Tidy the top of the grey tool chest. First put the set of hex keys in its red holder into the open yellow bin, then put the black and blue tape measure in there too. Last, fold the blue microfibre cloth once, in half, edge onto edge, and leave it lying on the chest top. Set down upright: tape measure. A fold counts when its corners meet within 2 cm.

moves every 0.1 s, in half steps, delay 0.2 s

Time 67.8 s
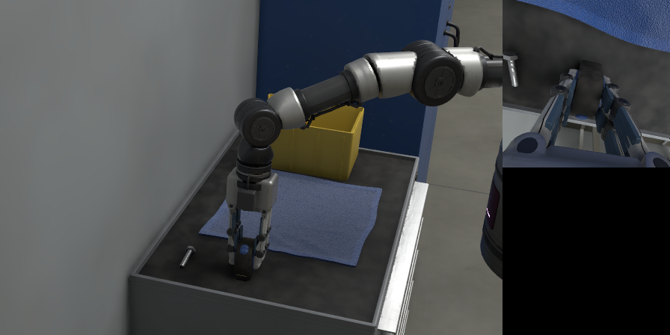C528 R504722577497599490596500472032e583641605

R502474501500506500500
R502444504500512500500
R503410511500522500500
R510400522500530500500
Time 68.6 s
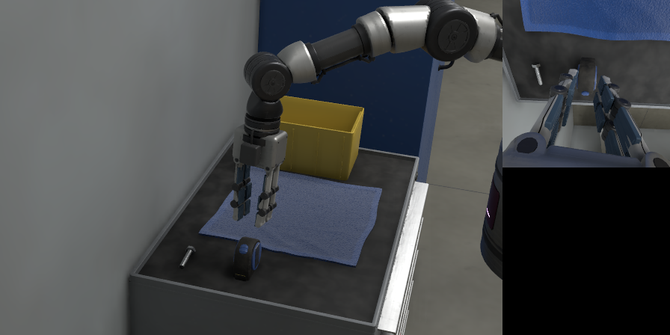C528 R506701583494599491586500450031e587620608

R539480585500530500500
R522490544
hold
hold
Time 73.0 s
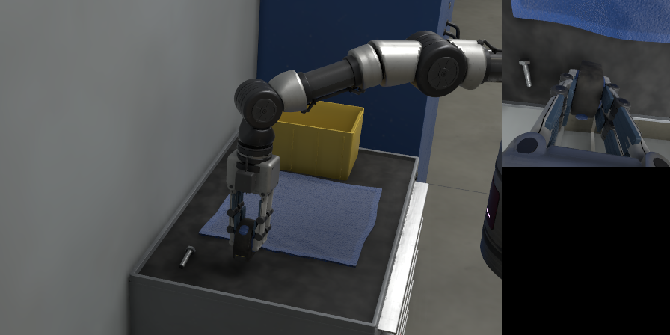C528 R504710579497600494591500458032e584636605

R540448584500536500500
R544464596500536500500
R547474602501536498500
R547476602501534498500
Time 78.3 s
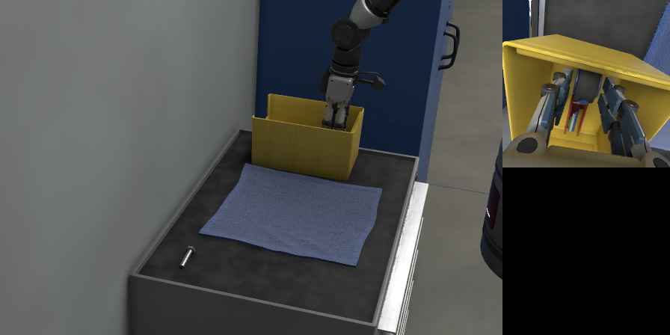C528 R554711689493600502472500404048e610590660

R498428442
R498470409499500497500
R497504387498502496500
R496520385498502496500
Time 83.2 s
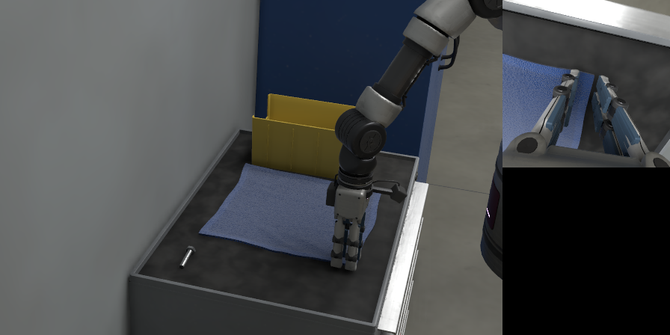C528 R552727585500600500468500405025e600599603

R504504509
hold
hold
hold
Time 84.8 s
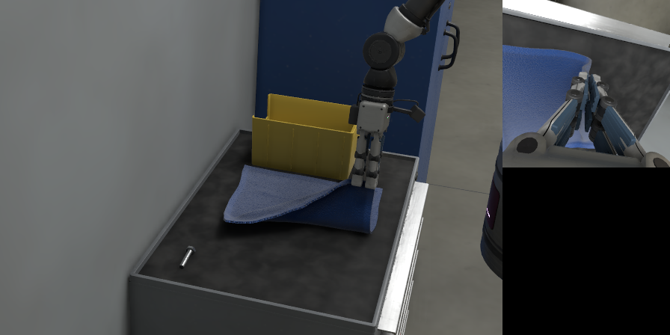C528 R563702620492597477469476408004e619576632

R532546597482498506500
R530558589485498505500
R525566574491498504500
R520566562496500502500
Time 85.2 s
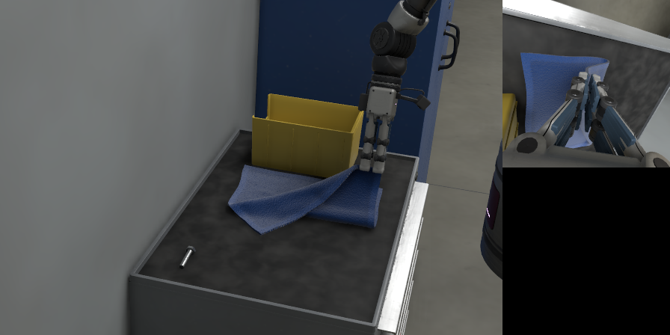C528 R570707641488592462471461413004e619579649

R515558544
R510544530
R505524515
R501508506
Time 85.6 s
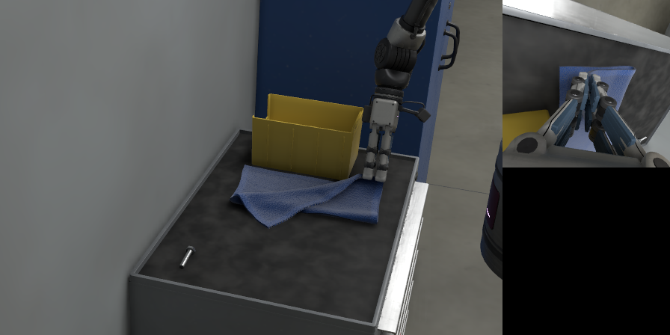C528 R574720655486590458472456415004e613588663

hold
hold
hold
R500500500500500500513
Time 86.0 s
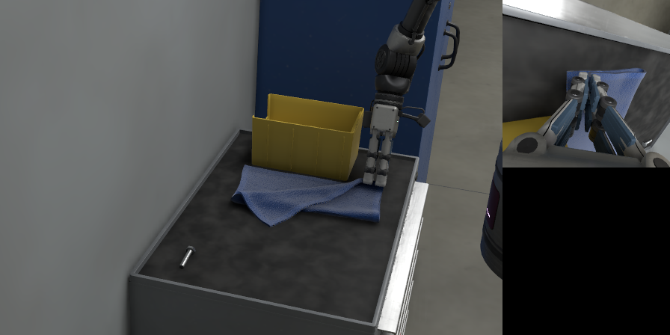C528 R575723657487590458472456415004e612591665

hold
hold
hold
hold
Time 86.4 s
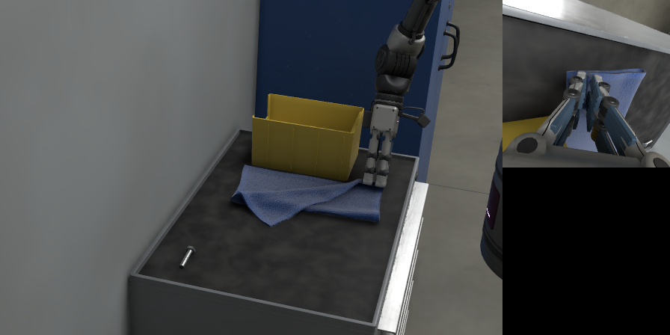C528 R575723656487590459472457414011e612591665

hold
R502496501
R503476511
R506452518500498500500
R501434503503490502500
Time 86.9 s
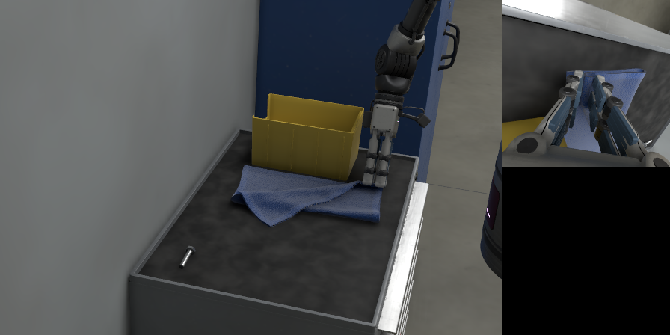C528 R575723657487590459472456414017e612590665

R491430476508482503500
R478444441512474500500
R466460422515468502515
R451478420515466502500
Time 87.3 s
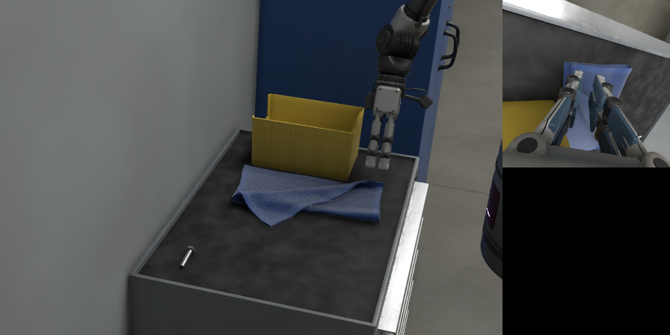C528 R575711657488591460478458412017e619582660

R436488429514464504500
R419500441514464504500
R410508451514466504500
R405512455514466504500
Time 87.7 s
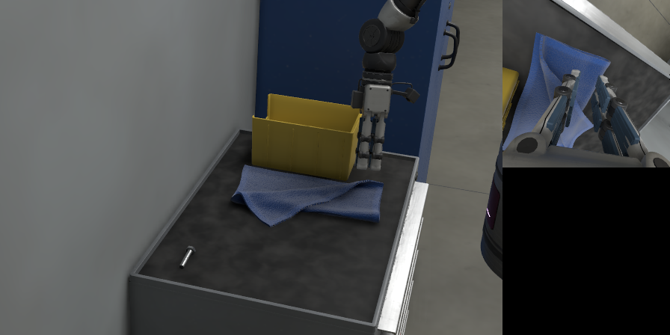C528 R565705641495595469501469405030e616579646

R405512455516466505500
R404512454516466505500
R404514454516464505500
R408518459516466505500
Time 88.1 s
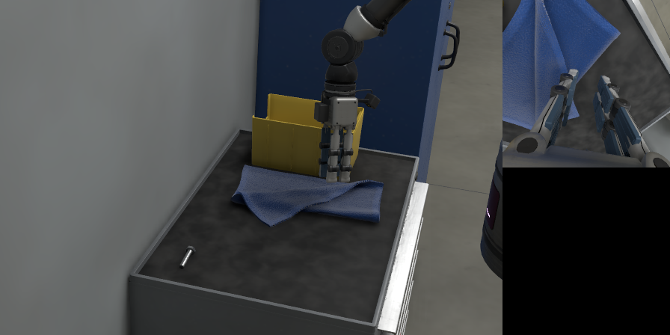C528 R546707631500598479526480406032e605588637

R415526462516466505500
R434542471514466504500
R454556479514468504500
R476556490511474505500
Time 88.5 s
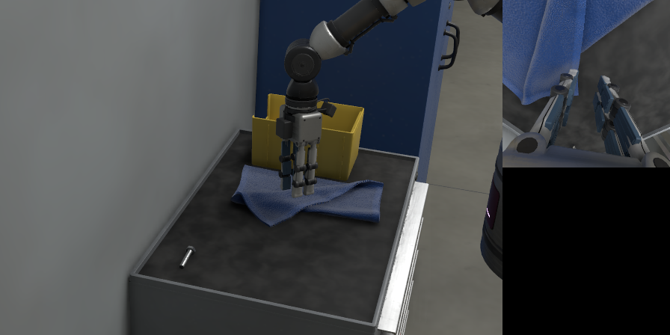C528 R527711622502600491550491414032e594601628

R490546496507482504500
R499526502503490502500
hold
hold
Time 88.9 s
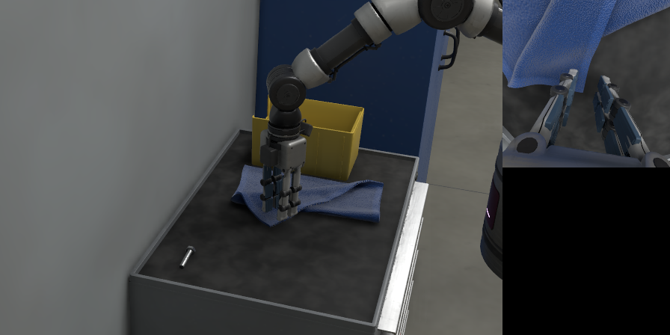C528 R520722619501600499565499424032e588612624

hold
R500500500
R499504502
R498508503
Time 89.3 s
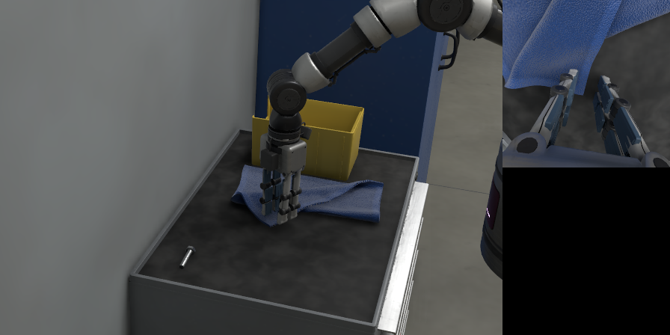C528 R520723619501600500567500426032e588612624

R497510505500502500500
R496510507
R499512506
R500512504
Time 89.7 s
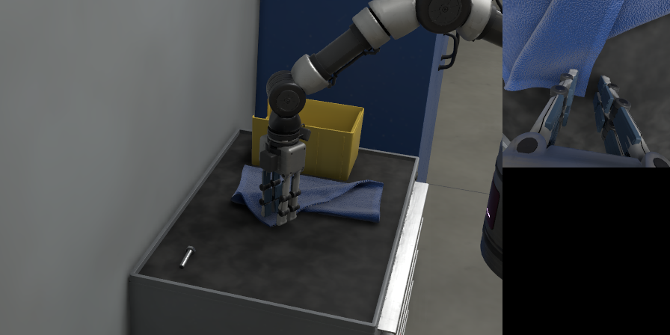C528 R520724620501600500566500425032e587613624

R499512502
R500512500
R500512500
R500500500
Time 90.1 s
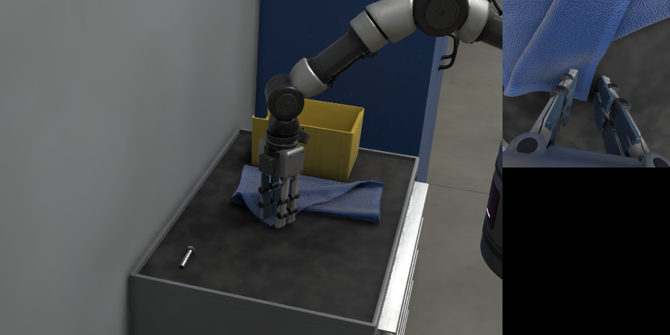C528 R520726621500600500566500425032e586615624

hold
hold
hold
hold
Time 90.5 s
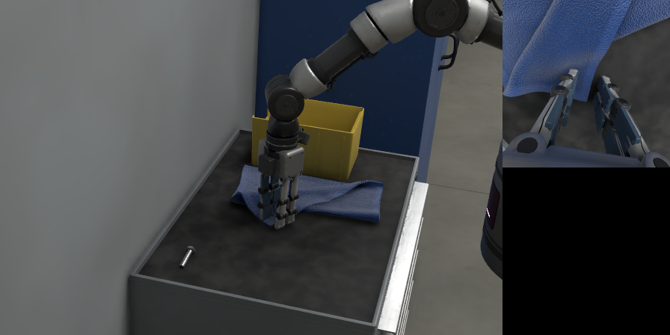C528 R519727621500600500566500425032e586615624

hold
R499504502500500500490
R497504505500500500480
R495506508
R493506507500500500474
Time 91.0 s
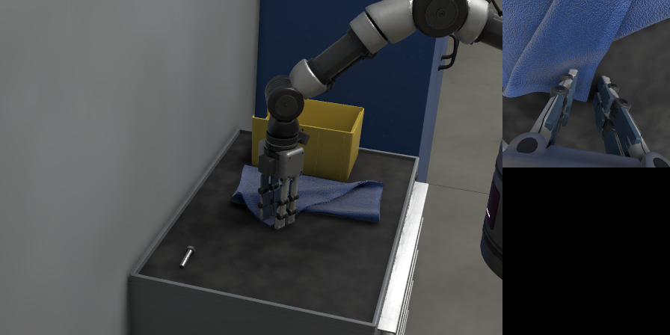C528 R519727621500600500566500425031e586615624

R493506507
R494504506
R497504505
R498504503
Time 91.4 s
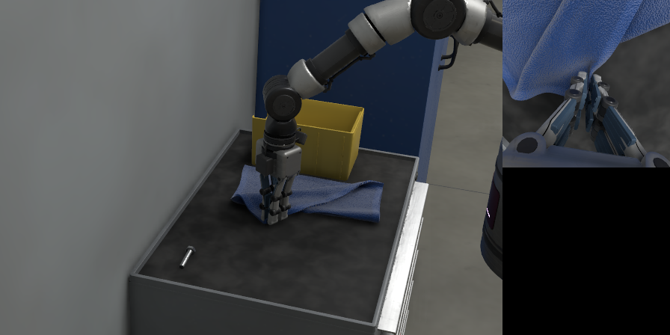C528 R518727622500600500566500425005e586617625

hold
hold
R499476509500506500500
R499450516503512499500
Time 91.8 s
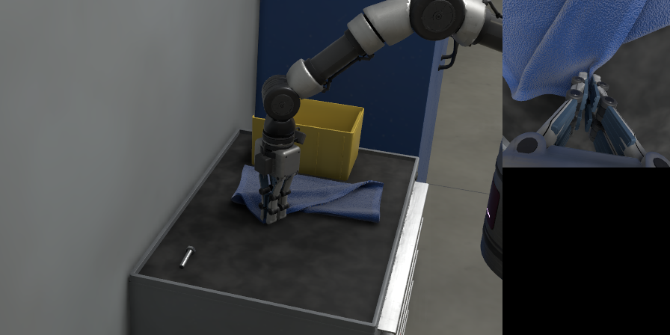C528 R518727623500600500566500425004e586617626

R498428529503520499500
R499424539504528500500
R499430551506534501500
R499442556506538501500
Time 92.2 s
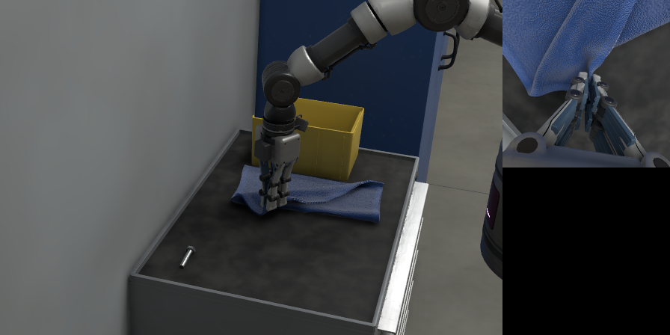C528 R518719626500600501560501420004e588612627

R497458554506538501500
R495468553506540501500
R495480553507540500500
R493486557506538501500
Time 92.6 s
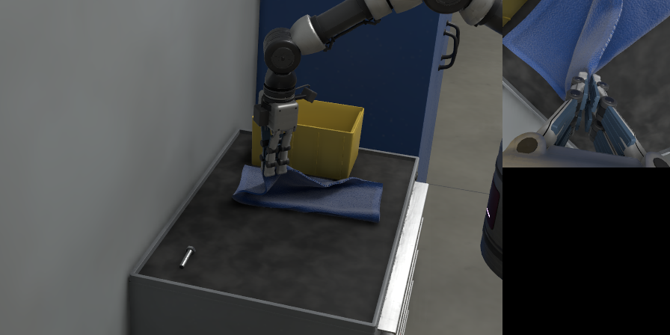C528 R517706637500600505537505407004e591606631

R492496559506538501500
R490504557506540501500
R491514556506540501500
R489520556506538501500
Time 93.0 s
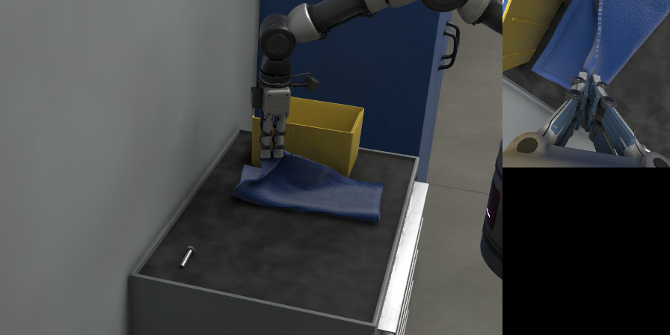C528 R516703649501600509510509401004e591607636

R487532558506538501500
R485544559506536501500
R482560559504526500500
R480566556502514501500
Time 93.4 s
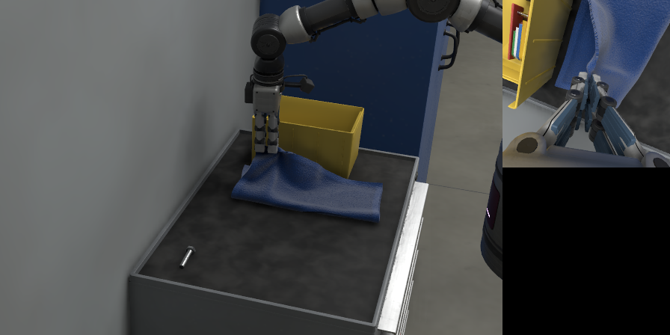C528 R514707661504599513482513403004e587615641

R483560543
R487544529
R492524514502500501500
hold
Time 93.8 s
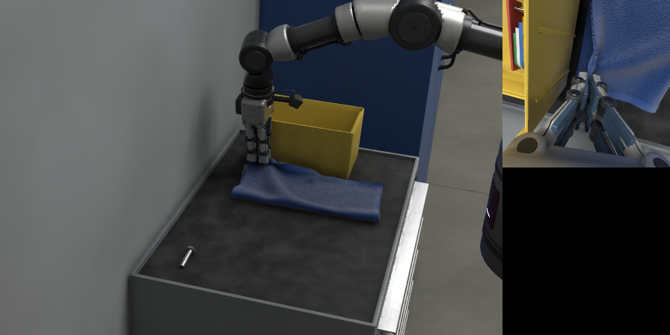C528 R510720672505599514470515406004e583631647

hold
hold
hold
hold
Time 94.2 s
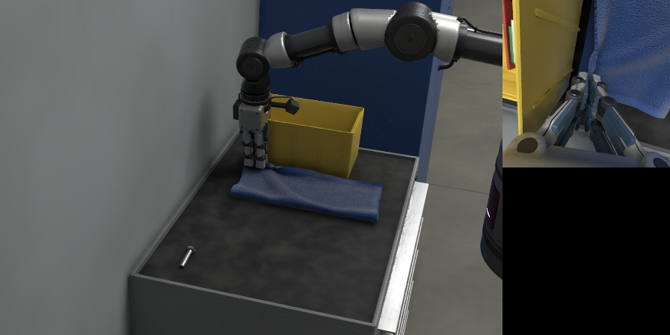C528 R509723674505599514470515406004e582636648

R500500500500500500513
hold
hold
hold
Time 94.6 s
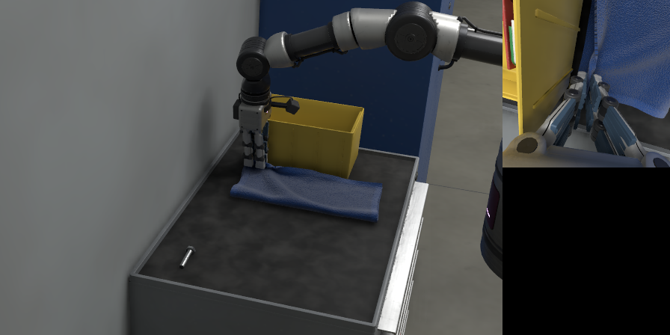C528 R509723674505599514470515406010e582636648

hold
hold
R500486500
R500462500
R509434494
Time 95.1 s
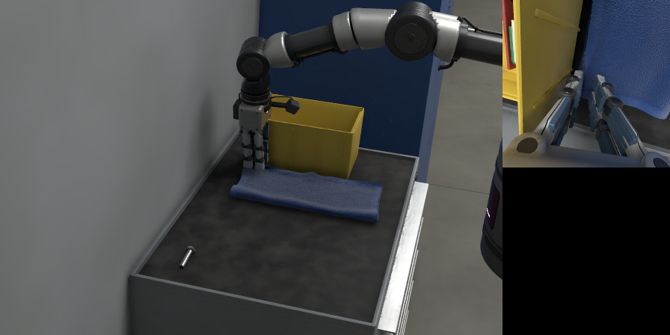C528 R509722674505599514470515406017e582636648

R522416483
R542414467497500501500
R564430453494500501500
R583448446494500501540
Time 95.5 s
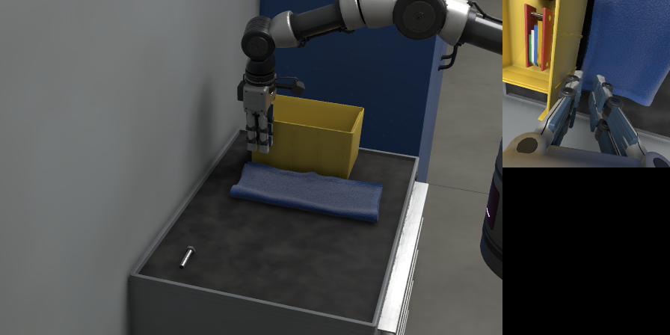C528 R512708672504599514470515406017e585624647

R591454448493500500540
R596456456493500500540
R597456466493500500540
R601456471493500500540
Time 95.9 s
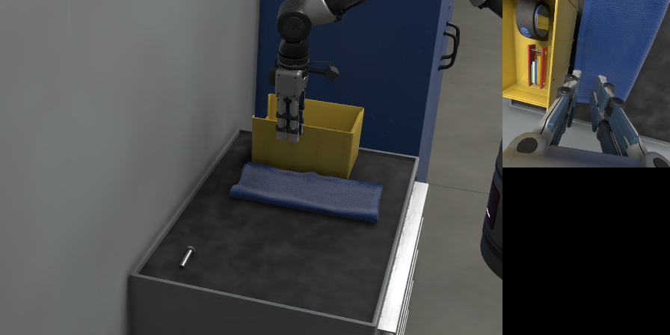C528 R529697661502599510469510405025e597598642

R603456474493500500540
R602456476494500499540
R601456478494500499540
R599458477494500499540
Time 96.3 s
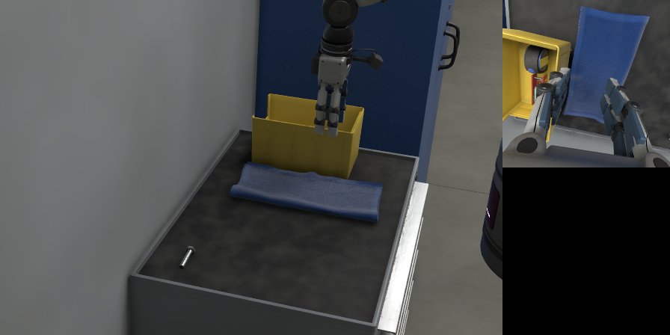C528 R550688655501600506469506405060e614580639

R598458478493500500537
R587462481494500499500
R566470484494500499500
R539484491
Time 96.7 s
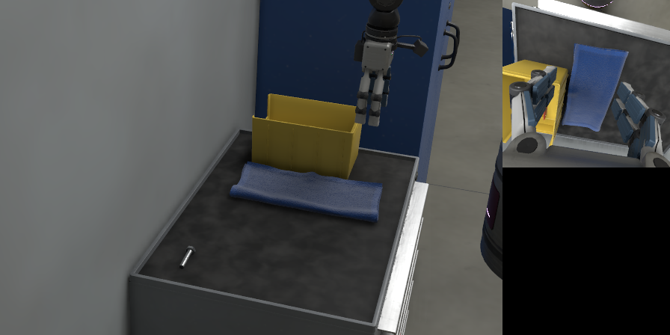C528 R570679650499600502470501405095e634568636

R515494498
hold
hold
hold
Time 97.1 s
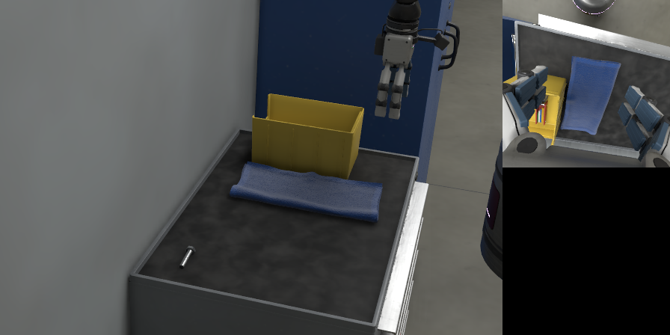C528 R577675649500600500470499405110e644564634

hold
hold
hold
hold
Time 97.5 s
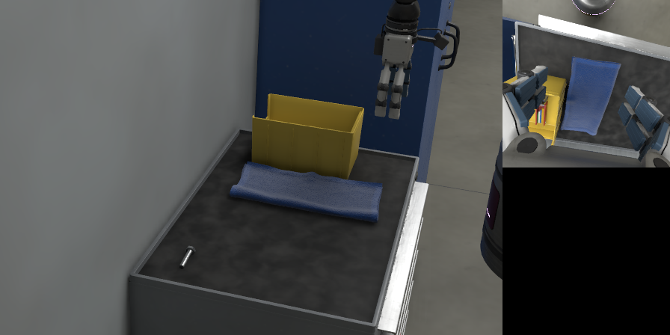C528 R577675649500600499470500405110e643564634

hold
hold
hold
hold
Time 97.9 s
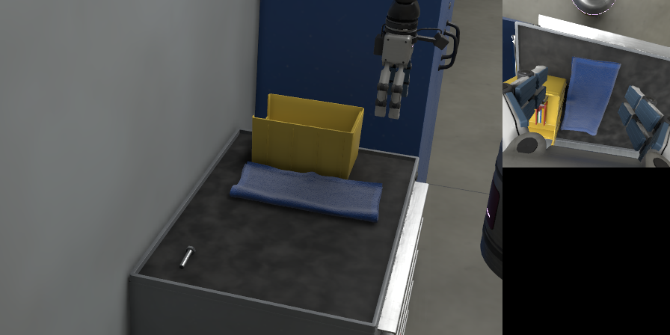C528 R577675649500600499470500405110e643564634

done
